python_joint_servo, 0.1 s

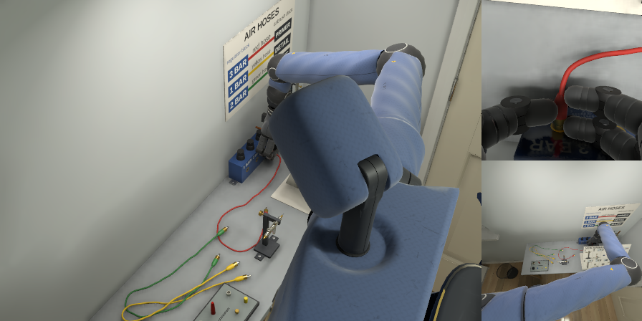R joints 26 81 -50 71 -61 0 -7, 532 -916 41, 7 0 -100, 11 99 0, 5, tips 0 -15 160, 15 12 161, -15 13 161. Torso joints 871. Base. Camera -25 471 1391, 32 -66 -68, -90 -43 -1
arm.servo_j([0.461, 1.416, -0.880, 1.244, -1.069, 0.002, -0.123])
arm.gripper.move(0.005)
arm.move_thumb(0.000, -0.015, 0.160)
arm.move_index(0.015, 0.012, 0.161)
arm.move_middle(-0.015, 0.013, 0.161)
torso.move(0.871)
base.move(0.000, 0.000, 0.000)

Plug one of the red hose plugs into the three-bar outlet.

arm.servo_j([0.477, 1.401, -0.875, 1.224, -1.079, -0.006, -0.130])
arm.gripper.move(0.000)
arm.move_thumb(0.000, 0.005, 0.146)
arm.move_index(0.015, -0.005, 0.150)
arm.move_middle(-0.015, -0.004, 0.150)
